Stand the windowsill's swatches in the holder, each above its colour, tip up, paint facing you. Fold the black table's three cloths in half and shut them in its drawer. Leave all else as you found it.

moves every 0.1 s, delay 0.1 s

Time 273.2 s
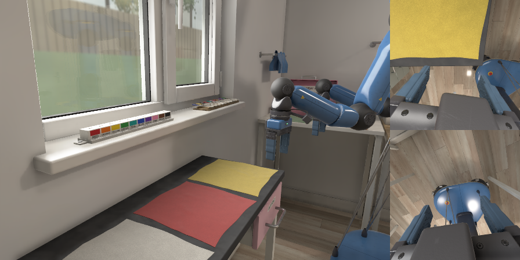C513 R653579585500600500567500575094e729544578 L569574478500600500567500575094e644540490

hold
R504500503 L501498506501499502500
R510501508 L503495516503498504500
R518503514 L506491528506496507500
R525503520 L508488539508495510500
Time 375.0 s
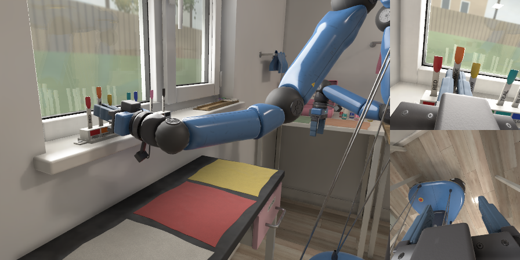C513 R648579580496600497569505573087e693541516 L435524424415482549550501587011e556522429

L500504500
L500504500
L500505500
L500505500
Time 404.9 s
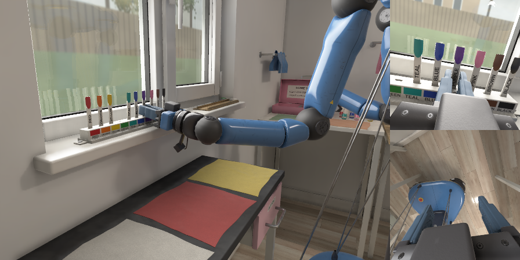C513 R648580580496600497569505573087e693541516 L456530460414483549550500587023e584539449

hold
hold
hold
hold
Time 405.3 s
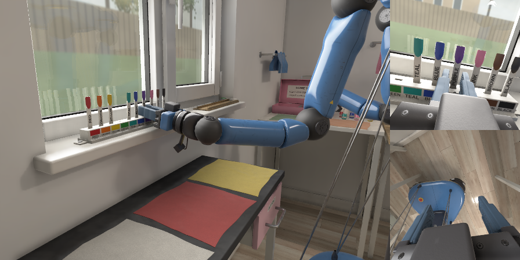C513 R648579580496600497569505573087e693541516 L456530460414483549550500587023e584539449

L506497497500500499500
L513495493
L519494492499500498500
L523493494498500497500
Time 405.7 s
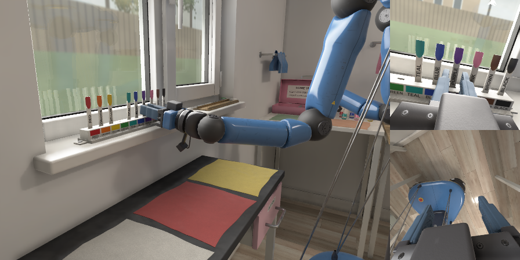C513 R648580580496600497569505573087e693541516 L460528458414484549550500587023e589540450

L522494507497500496500
L520498522497500494500
L521500534496500492500
L523500540495500492500
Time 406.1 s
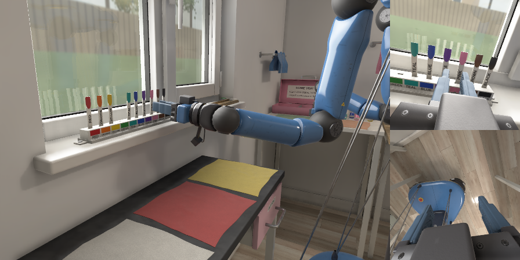C513 R648579579496600497569505573087e693541516 L469527464413494549549500587023e599541453

L525500543495501491500
L526500544495501491500
L526500544494500491500
L526500544494500490496
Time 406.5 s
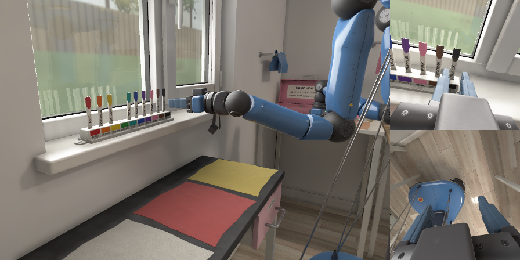C513 R648580580496600497569505573087e693541516 L480527483414510550550500587023e609542454

L526500544495500490500
L526500543495500491500
L526500543495501491500
L526500543495500490500
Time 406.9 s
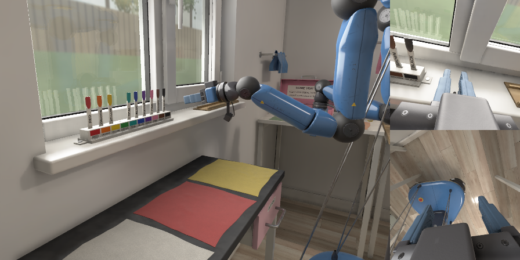C513 R648580580496600497569505573087e693541516 L492527503416526548550500587019e612541452

L525500543494500490500
L526500543494500491500
L526500543495500491500
L526500543495501490500
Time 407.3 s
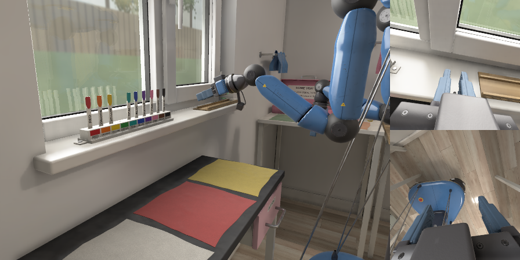C513 R648579580496600497569505573087e693541516 L504527522421542545549500587019e605542455

L527500544495501490500
L527500544494500490500
L527500543494500490500
L527499544495501491500
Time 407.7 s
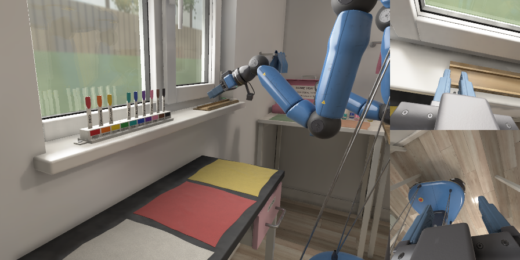C513 R648579580496600497569505573087e693541516 L516527542428556540549500587019e596540468

L527499544495501491500
L527499543495500490500
L527499543495500490500
L527499543494501490500
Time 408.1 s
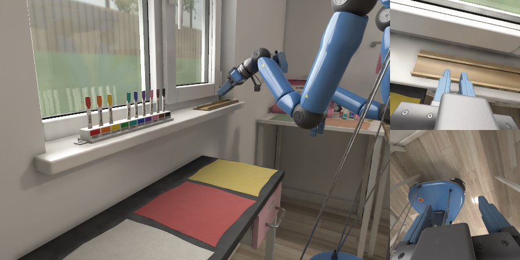C513 R648580580496600497569505573087e693541516 L528526561437569536549500587019e592535486

L527499542494501491500
L525499541495500491500
L520502537496500491500
L515505533496500491500
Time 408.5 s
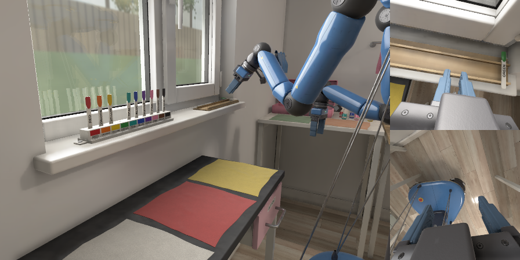C513 R648580580496600497569505573087e693541516 L539526580448580529549501587019e590526503

L510507531495500490500
L508508531495501490500
L508508530495501491500
L508508530495500491500
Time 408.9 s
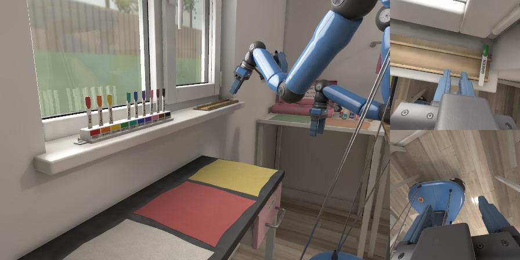C513 R648580580496600497569505573087e693541516 L543530594460589522549500587019e588515516

L507507528496500492500
L506506524497501493500
L505504517497501494500
L503502511498500496500
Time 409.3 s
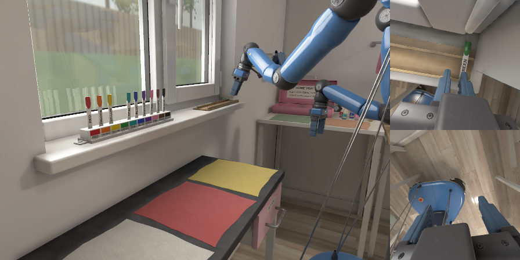C513 R648580580496600497569505573087e693541516 L546533606471594516550501587019e585504525

hold
L501500501
hold
hold
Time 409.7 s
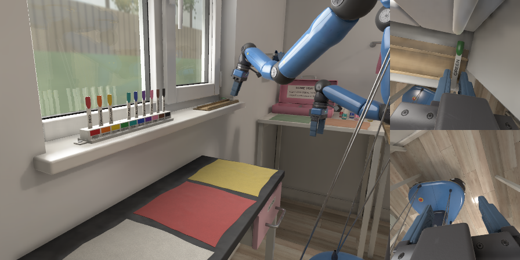C513 R648580580496600497569505573087e693541516 L547534608473595515550500587019e585502526

hold
L499502500
L498504501
L498505501500500499500
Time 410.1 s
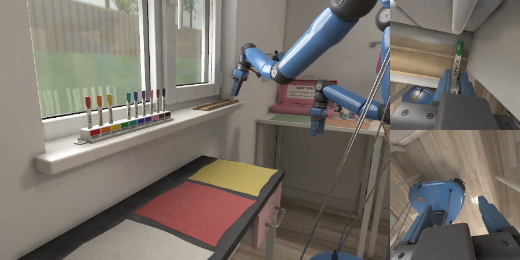C513 R648580580496600497569505573087e693541516 L547534608473595515550500587019e585502526

L499505501
L499505500
L498505500
L498505501
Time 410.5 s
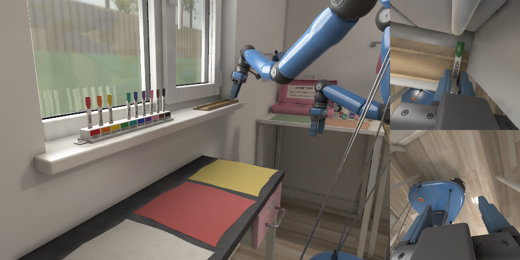C513 R648580580496600497569505573087e693541516 L546537608474595515550500587019e584502526

L499505501500500499500
L499505501
L498505501
L498503500
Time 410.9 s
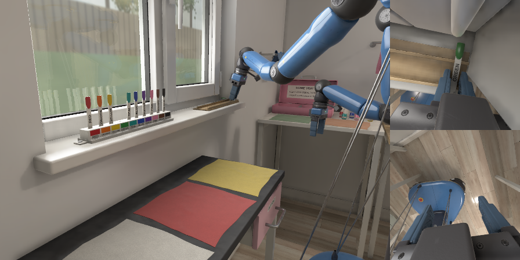C513 R648580580496600497569505573087e693541516 L545539609475596515550500587019e584502526

L499501500
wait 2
L501500500500500500497
L501500500500500500497
hold
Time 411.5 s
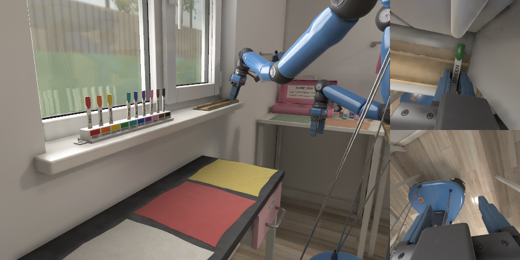C513 R648580580496600497569505573087e693541516 L545540609475596515550500587019e584502526

hold
L500499499500500500497
hold
L499500500500500500497
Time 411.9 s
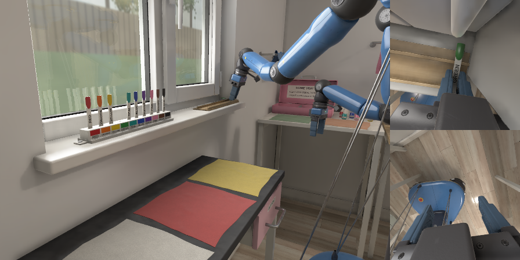C513 R648580580496600497569505573087e693541516 L545540609475596515550500587013e584502526

hold
L500500500500500500497
hold
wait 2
L502493498
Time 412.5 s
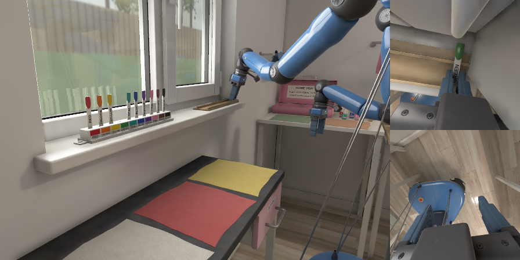C513 R648580580496600497569505573087e693541516 L545540609475596515550500587011e584502526

L504486496500501501500
L504483493501501503500
L502484488502500504500
L500486480504500507500
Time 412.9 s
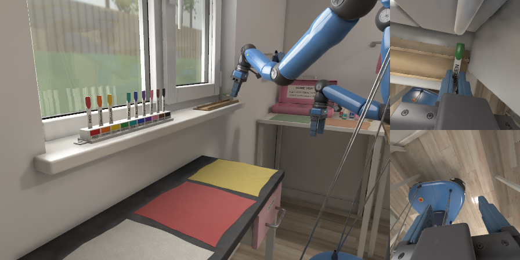C513 R648580580496600497569505573087e693541516 L546533606471594517550500586011e585505524

L497487472506500510500
L496487464507500513500
L495486459508500515500
L489489457507500513500
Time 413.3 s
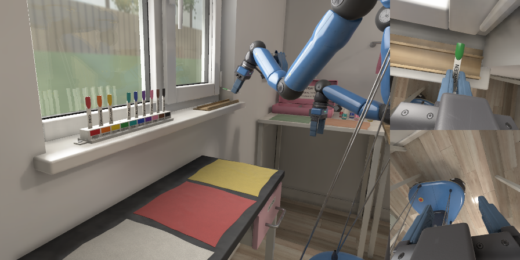C513 R648580580496600497569505573087e693541516 L545527591454585527551500586011e590521510

L482493456505499510500
L477496455504499509500
L474498455504500508500
L474499456504500507500
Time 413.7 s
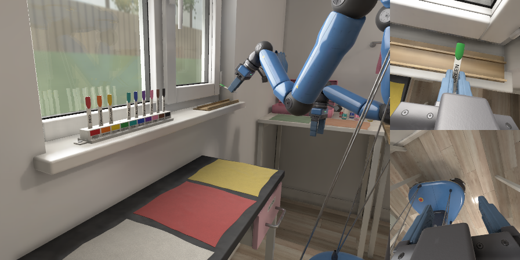C513 R648580580496600497569505573087e693541516 L536525571443575533550500586011e591531494

L475499456504499508500
L476498455504499508500
L476498455504500508500
L476498456504500508500
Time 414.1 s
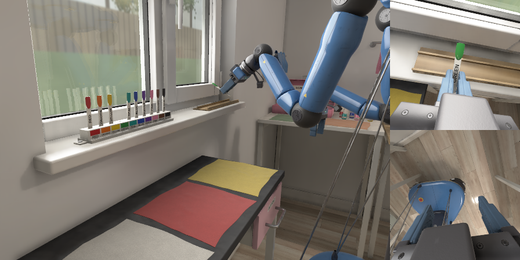C513 R648580580496600497569505573087e693541516 L525524551435566538550500586011e593538477

L475498456504500507500
L475498456504500507500
L476498456505499508500
L476498456505499508500
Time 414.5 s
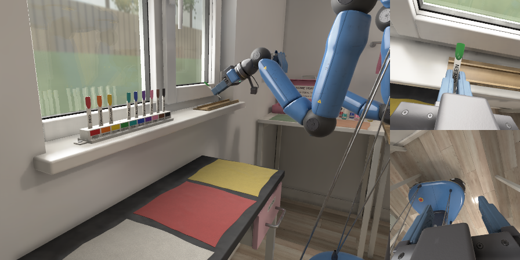C513 R648580580496600497569505573087e693541516 L514523531428555542550500586011e599541462

L476498456504500508500
L476498455504500508500
L476498455504499507500
L476498456504499507500
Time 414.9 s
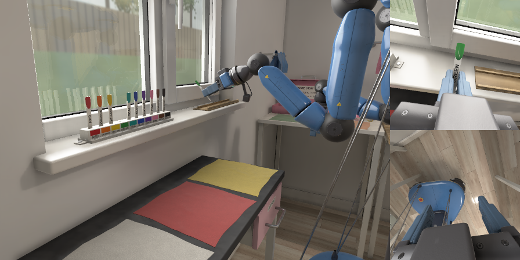C513 R648579580496600497569505573087e693541516 L503522511422544545550500586011e607542454

L476498456504500508500
L476498456504500508500
L475498456504499508500
L473498457505499509500
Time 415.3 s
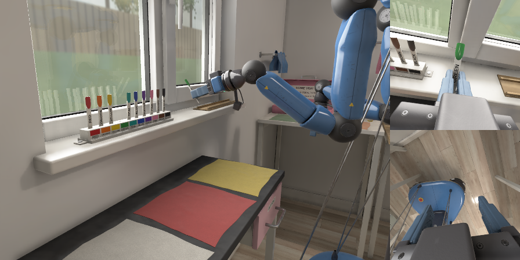C513 R648580580496600497569505573087e693541516 L492522491418532547550501587011e610542454

L471498458506500509500
L471499459505500509500
L471499459505499510500
L471498458506499510500
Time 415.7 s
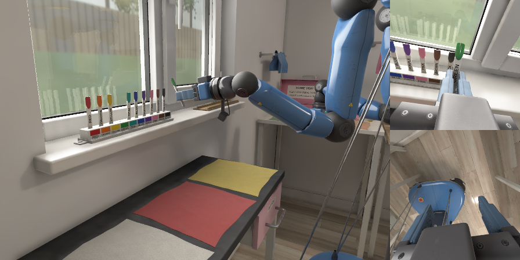C513 R648580580496600497569505573087e693541516 L480521473414515549550501587011e604542454

L472498458506500509500
L472499459505500509500
L472499459505500510500
L472498459505500510500
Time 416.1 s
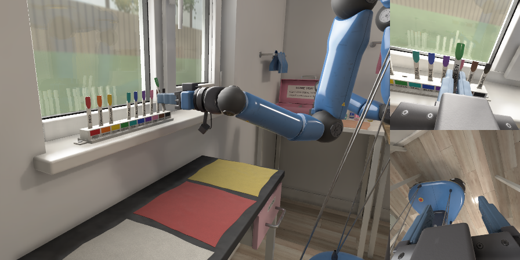C513 R648580580496600497569505573087e693541516 L467521454414498550550500586011e591540449

L472498459505499509500
L474499461505499508500
L476499467505500508500
L478501479504500507500
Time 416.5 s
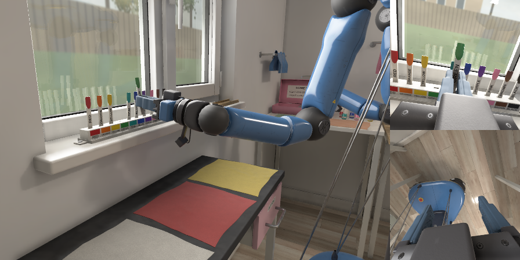C513 R648579580496600497569505573087e693541516 L455520437415483549550500587011e578536441

L479503491503499506500
L481504501503499505500
L483504508503500504500
L486504509502500503500
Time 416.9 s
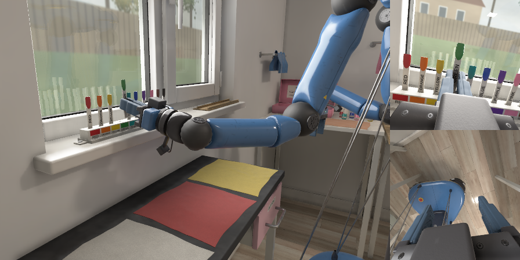C513 R648580580496600497569505573087e693541516 L446522436416473548550500587011e569532439

L489504507501500502500
L494502504
hold
hold
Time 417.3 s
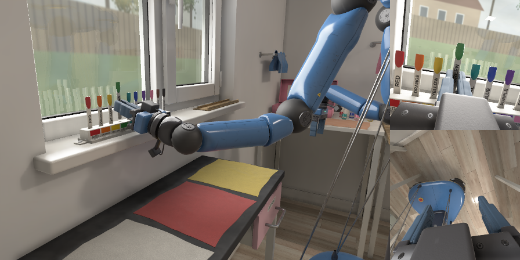C513 R648579580496600497569505573087e693541516 L443523438417471548550501587011e566531439

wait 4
L501501500
L501502500500500501500
L500503500
L500502500
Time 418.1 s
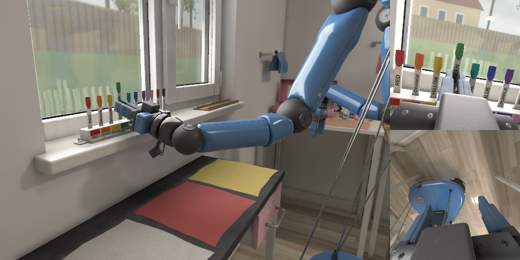C513 R648580580496600497569505573087e693541516 L444524438417471548550501587011e566531439

L500502500
L500503500
L500503500
L500503500
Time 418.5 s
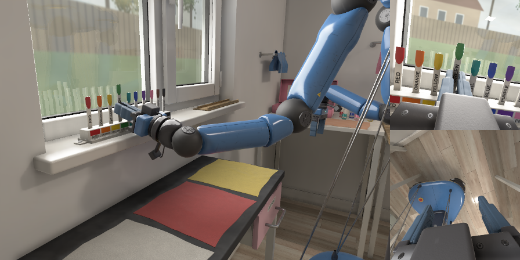C513 R648580580496600497569505573087e693541516 L444525438417471548550501587011e566531438

L500503500
L500504500
L500504500
L500504500
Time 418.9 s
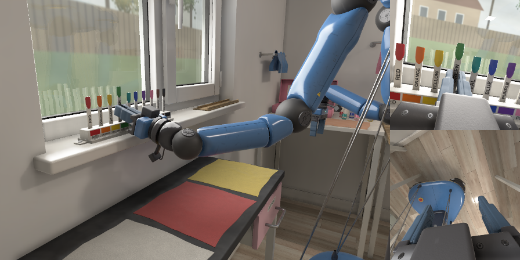C513 R648580580496600497569505573087e693541516 L444527438417471548550501587011e566530438

L501504500
L501504500
L500504500
L500503500
